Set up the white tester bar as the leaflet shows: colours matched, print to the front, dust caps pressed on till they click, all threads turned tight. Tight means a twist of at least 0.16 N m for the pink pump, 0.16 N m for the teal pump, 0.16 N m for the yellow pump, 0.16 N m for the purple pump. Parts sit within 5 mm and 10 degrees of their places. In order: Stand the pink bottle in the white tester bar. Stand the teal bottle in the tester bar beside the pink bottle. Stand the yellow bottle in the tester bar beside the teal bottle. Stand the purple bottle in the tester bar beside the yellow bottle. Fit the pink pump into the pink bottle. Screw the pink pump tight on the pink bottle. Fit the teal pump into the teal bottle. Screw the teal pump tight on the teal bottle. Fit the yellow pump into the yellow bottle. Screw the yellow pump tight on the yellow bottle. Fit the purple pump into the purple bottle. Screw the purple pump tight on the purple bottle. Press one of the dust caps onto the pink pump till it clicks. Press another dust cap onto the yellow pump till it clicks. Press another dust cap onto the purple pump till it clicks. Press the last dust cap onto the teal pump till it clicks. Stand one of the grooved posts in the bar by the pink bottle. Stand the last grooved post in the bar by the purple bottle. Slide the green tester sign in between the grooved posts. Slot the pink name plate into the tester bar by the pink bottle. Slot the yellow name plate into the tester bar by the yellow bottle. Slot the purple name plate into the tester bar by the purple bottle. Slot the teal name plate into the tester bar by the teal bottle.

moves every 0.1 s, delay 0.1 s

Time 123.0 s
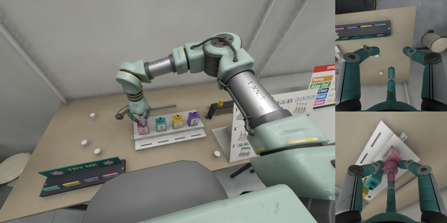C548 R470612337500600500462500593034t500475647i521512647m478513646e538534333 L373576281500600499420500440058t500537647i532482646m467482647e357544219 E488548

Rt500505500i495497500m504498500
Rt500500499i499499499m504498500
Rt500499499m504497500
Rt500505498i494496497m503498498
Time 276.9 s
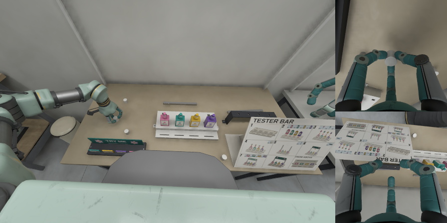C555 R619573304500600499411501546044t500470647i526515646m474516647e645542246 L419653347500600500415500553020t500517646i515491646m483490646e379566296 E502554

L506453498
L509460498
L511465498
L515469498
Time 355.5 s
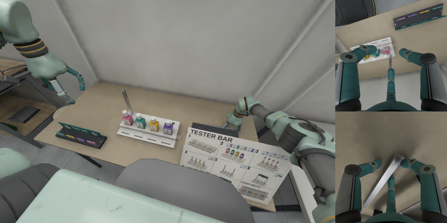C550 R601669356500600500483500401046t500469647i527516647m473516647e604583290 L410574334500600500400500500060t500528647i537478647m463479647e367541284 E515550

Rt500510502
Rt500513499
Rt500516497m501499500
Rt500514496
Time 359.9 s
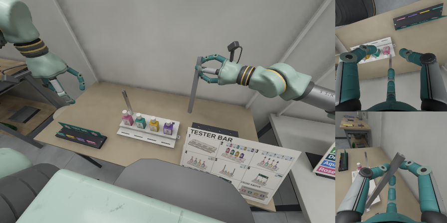C550 R530562359425518564566532568026t500489647i522515647m479515647e629554274 L410574334500600500400500500060t500528647i537478647m463479647e367541284 E515550

R460520501513485500500
R469528500511486500500e475486527
R479534500511487500500e476491524 Le501496501
R485540499510487500500e477501522
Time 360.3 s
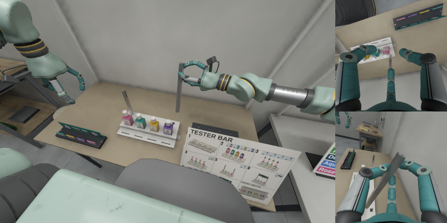C550 R515571360414509550551519584026t500489647i522515647m479515647e620551284 L410575334500600500400500500060t500528647i537478647m463479647e367541284 E515550

R493551499510486500500e476516520 Le501499501
R497558499511485500500e474528520
R500563499511486500500e472537519
R500561498510487501500
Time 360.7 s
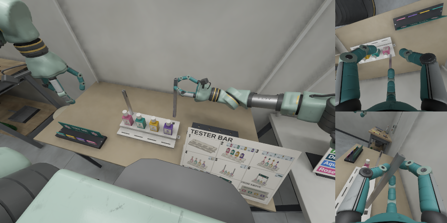C550 R512590360406503535535507593026t500489647i522515647m479515647e611555292 L410574334500600500400500500060t500528647i537478647m463479647e367540284 E515550

R500549498506492500500
R500532497503496500500
R501514497
R501505497
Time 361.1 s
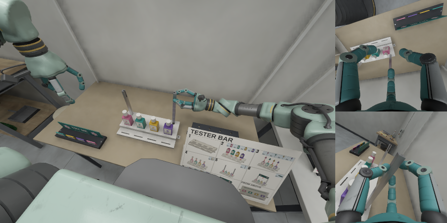C550 R512607360403501526526501597026t500489647i522515647m479515647e603567295 L410574334500600500400500500060t500528647i537478647m463479647e367540283 E515550

hold
hold
hold
R501501500500502501500
R502504501499504501500
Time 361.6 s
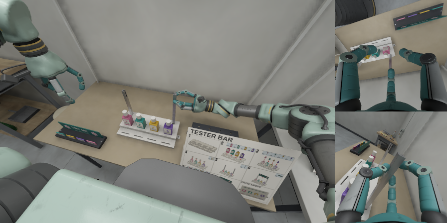C550 R512608360403501526526500597026t500489647i522515647m479515647e603569296 L410574334500600500400500500060t500528647i537478647m463479647e367540284 E515550

R502504500499504501500
hold
hold
hold
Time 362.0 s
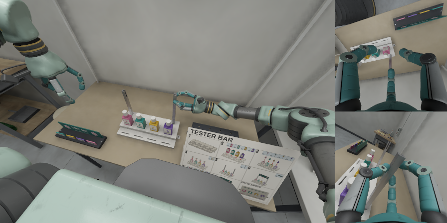C550 R512609361404500529529502596026t500489647i522515647m479515647e604571295 L410574334500600500400500500060t500528647i537478647m463479647e367540284 E515550

R500500498
R500501498
R501503498
R501503498
R501504498
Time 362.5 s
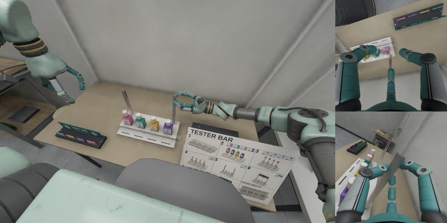C550 R512610360405500530530502595026t500489647i522515647m479515647e603572295 L410574334500600500400500500060t500528647i537478647m463479647e367540284 E515550

R500503498
hold
hold
hold
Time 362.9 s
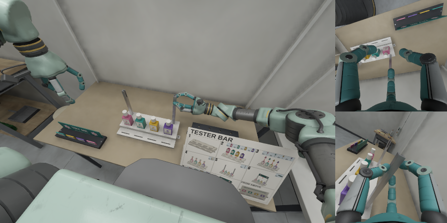C550 R512612360404500530530502595026t500489647i522515647m479515647e603573295 L410574334500600500400500500060t500528647i537478647m463479647e367540284 E515550

R501504498
R501510498
R501515498
R501516498
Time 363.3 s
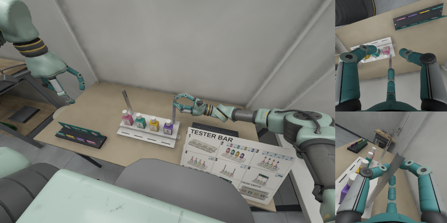C550 R512614360404500530530502595026t500489647i522515647m479515647e602574295 L410574334500600500400500500060t500528647i537478647m463479647e367540284 E515550

R501513498
R501510498
R500504499
hold
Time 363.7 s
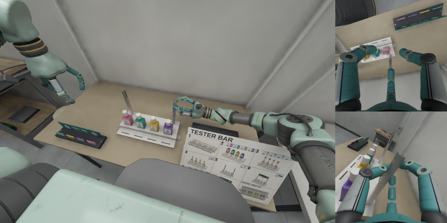C550 R512619360404500530530501596026t500489648i522515647m479515647e600578294 L410574334500600500400500500060t500528647i537478647m463479647e367540284 E515550

hold
hold
Rt500491500i510506500m490506500
Rt500491498i511506500
Rt500491498i511507500m490506500
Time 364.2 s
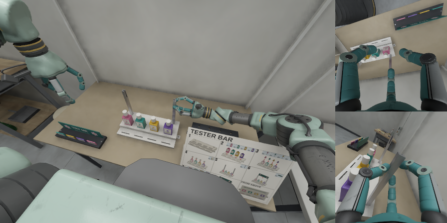C550 R512619361404500530530501596028t500487647i523515647m479515647e600578295 L410574334500600500400500500060t500528647i537478647m463479647e367540284 E515550

Rt500490498i511507500m488506500
Rt500489501i507503500m491503500
Rt500493502i503500500m494501500
R501498498t500497501i501499499
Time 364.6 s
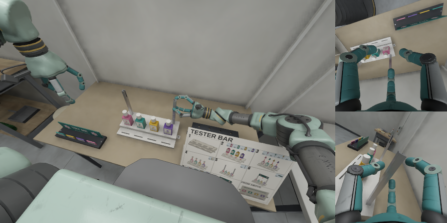C550 R512620360404500530530502595059t500474645i537523647m464523647e600579294 L410574334500600500400500500060t500528647i537478647m463479647e367540284 E515550

hold
Rt500501500m500499500
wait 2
E509500
E532500
